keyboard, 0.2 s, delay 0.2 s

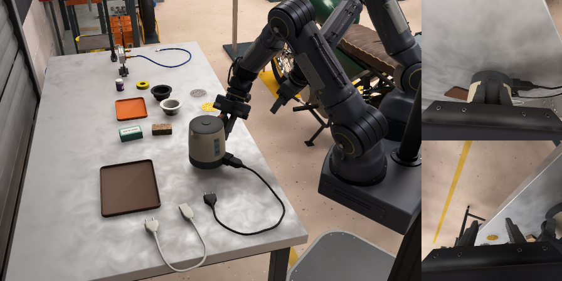R 216 687 1161, -35 89 27, -61 0 -79, 55. L 22 744 1076, -36 81 -46, 79 0 -62, 20. Camera 1661, -1 58 81, 100 2 0

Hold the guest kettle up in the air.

R> a25 r1 s29 L> a15 r21 s3 x20
